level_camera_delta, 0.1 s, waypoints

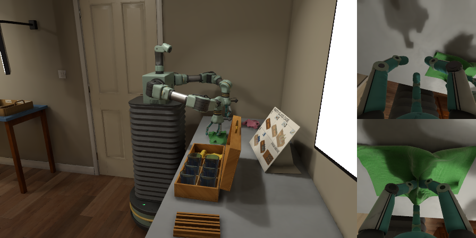R 278 638 1692, 0 100 0, -60 0 -80, 44, tips 0 -6 145, 9 8 145, -63 36 147. L 367 550 1880, 0 100 -1, 61 0 -79, 41, tips 0 28 147, 25 -14 146, -25 -14 147. Base. Camera 670, 0 29 96, 100 1 0

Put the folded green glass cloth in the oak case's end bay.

R499464499500502500485t500509495i489491494m501499500 L500500500500500500499t500500500i500500500m500500500 B500500500
